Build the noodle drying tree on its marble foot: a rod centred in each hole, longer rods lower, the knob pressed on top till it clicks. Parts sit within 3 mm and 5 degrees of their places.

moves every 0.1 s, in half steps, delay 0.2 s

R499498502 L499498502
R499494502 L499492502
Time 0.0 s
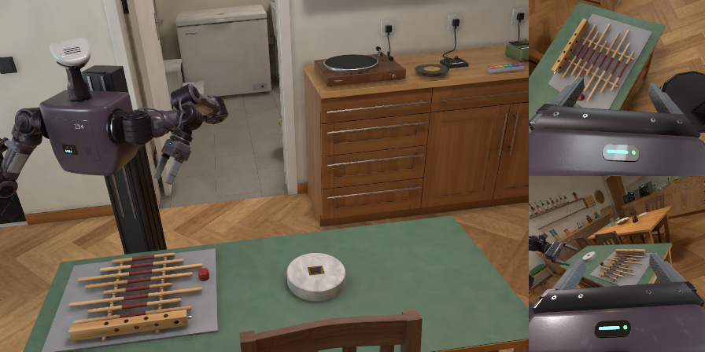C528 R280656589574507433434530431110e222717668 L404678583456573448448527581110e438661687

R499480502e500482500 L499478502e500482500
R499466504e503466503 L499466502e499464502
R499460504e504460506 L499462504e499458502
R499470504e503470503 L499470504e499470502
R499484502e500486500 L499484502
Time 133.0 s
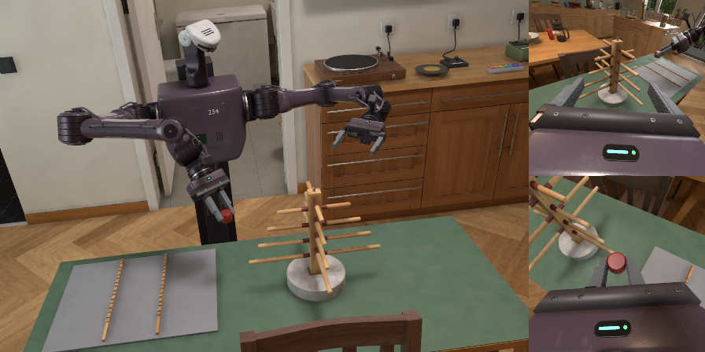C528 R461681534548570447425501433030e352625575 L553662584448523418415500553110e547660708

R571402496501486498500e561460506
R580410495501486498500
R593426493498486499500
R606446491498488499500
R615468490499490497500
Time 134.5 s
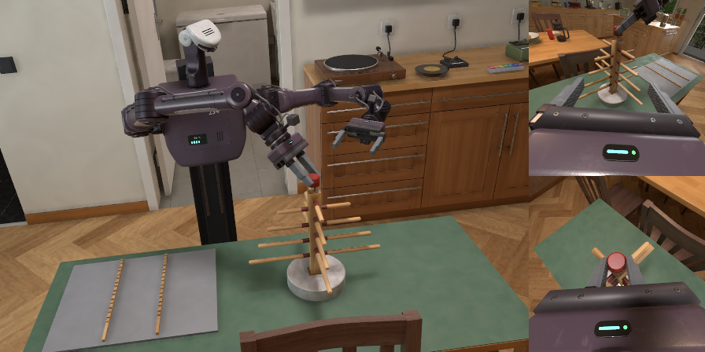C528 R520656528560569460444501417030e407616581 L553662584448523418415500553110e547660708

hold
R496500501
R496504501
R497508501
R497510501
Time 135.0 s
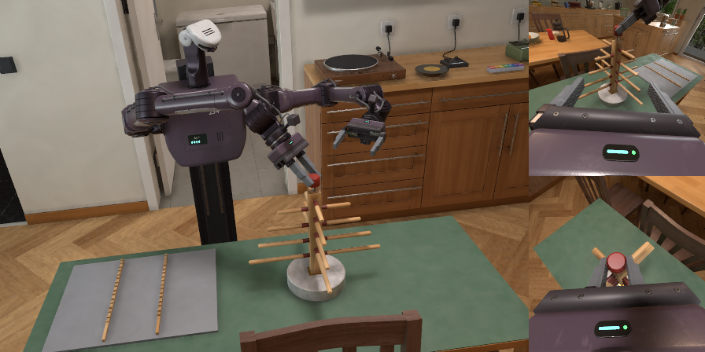C528 R520656528560569460444501417030e408616581 L553662584448523418415500553110e547660708

R497510503
R497508503
R497508501
R497510501
R497510503
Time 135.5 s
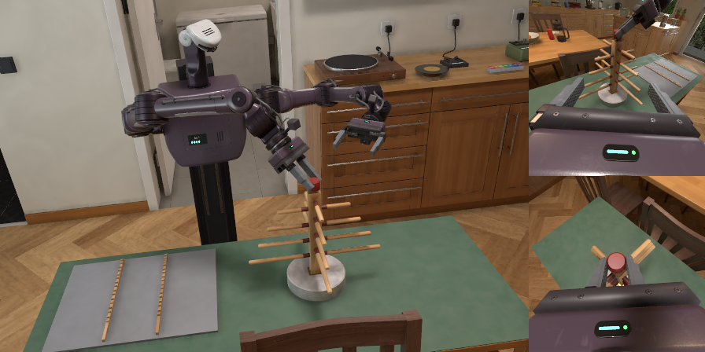C528 R520659528560569460444501417030e407617581 L553662584448523418415500553110e547660708

R495510503
R495514503
R497518501
R497524501
R497526501
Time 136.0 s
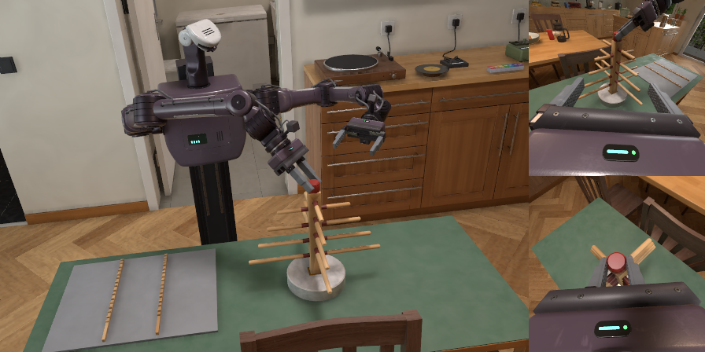C528 R520660528561568459444501417030e406618580 L553662584448523418415500553110e547660708

hold
R497522501
R497516501
R497512501
R497506501
R497504503
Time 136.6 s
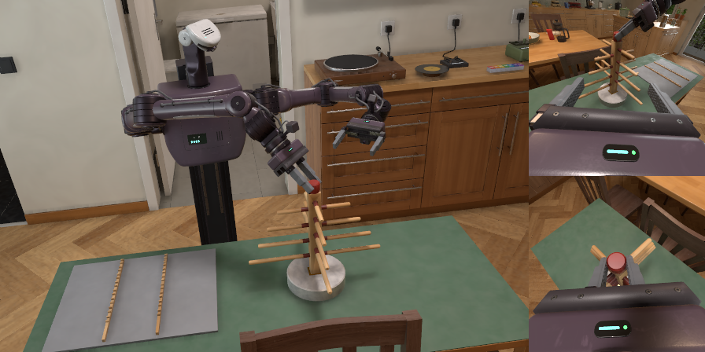C528 R520661528561568459444501417030e406619579 L553662584448523418415500553110e547660708

R496502505
hold
R497502503501500503500
hold
R495502503
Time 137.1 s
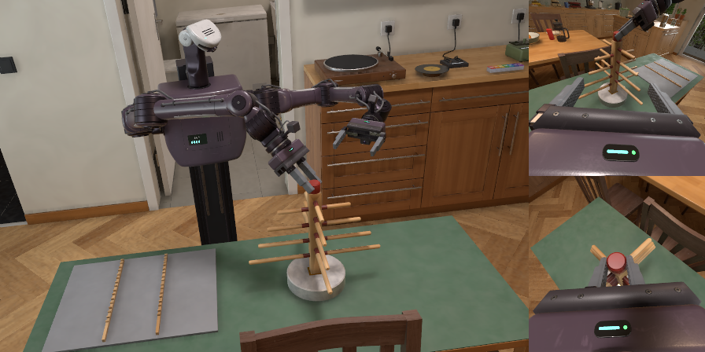C528 R520661528561568460444501417030e407618580 L553662584448523418415500553110e547660708

R495502503501500503522
hold
hold
hold
hold
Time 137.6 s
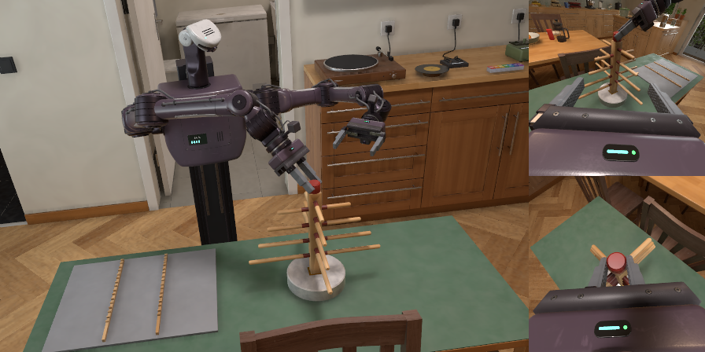C528 R520661528560569460444500417031e407618580 L553662584448523418415500553110e547660708

hold
R494494506
R483480513
R468462519
R451448532
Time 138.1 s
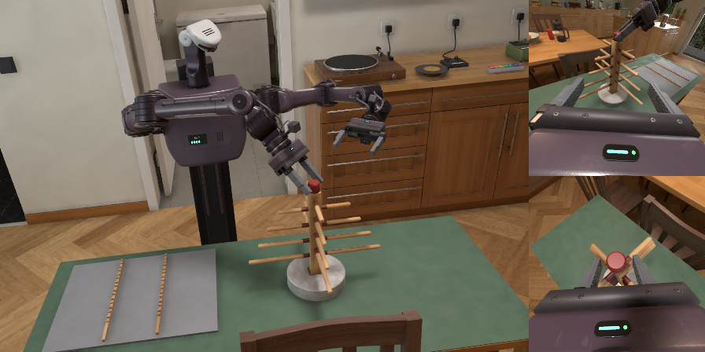C528 R520661528560570460444500417052e407618580 L553662584448523418415500553110e547660708

R435446542
R427460547
R427478549e428480495
R440492541e442486497
R457496528
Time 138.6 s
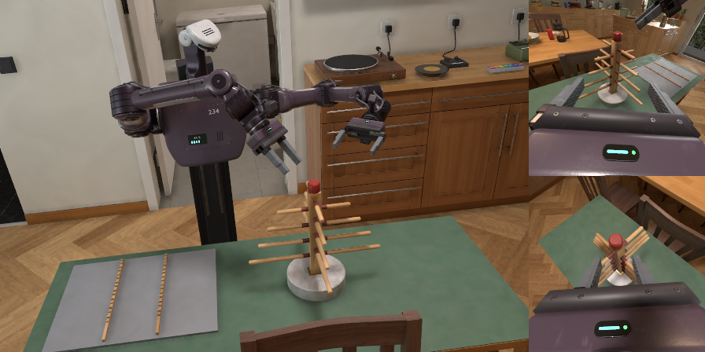C528 R504649538560569460444500417052e392611579 L553662584448523418415500553110e547660708

R478500514
R494500506
hold
hold
hold
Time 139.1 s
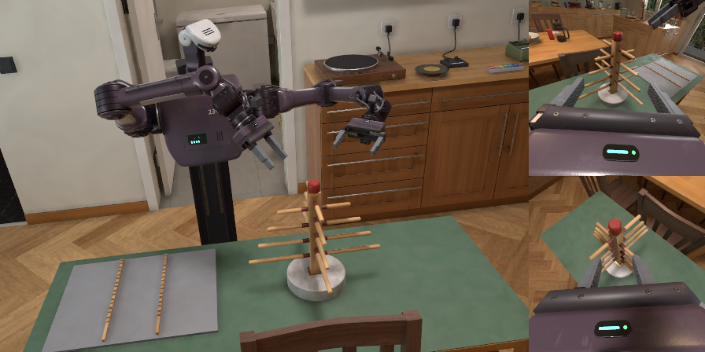C528 R497648543560570460444500417052e382609578 L553662584448523418415500553110e547660708

hold
hold
hold
hold
hold
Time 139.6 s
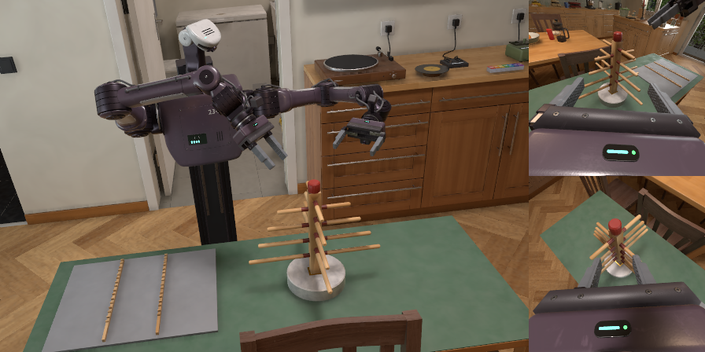C528 R497648543560570460444500417052e382609578 L553662584448523418415500553110e547660708

hold
hold
hold
hold
hold
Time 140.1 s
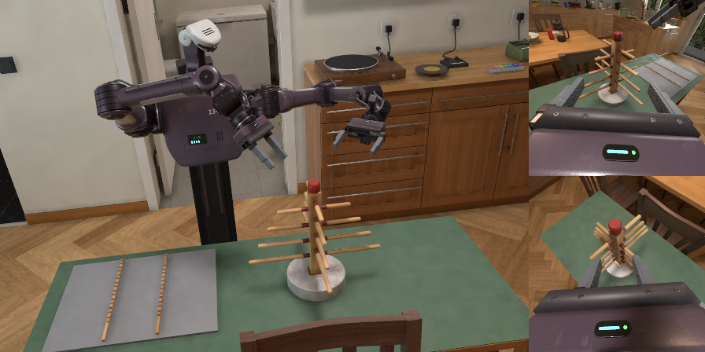C528 R497648543560570460444500417052e382609578 L553662584448523418415500553110e547660708

done
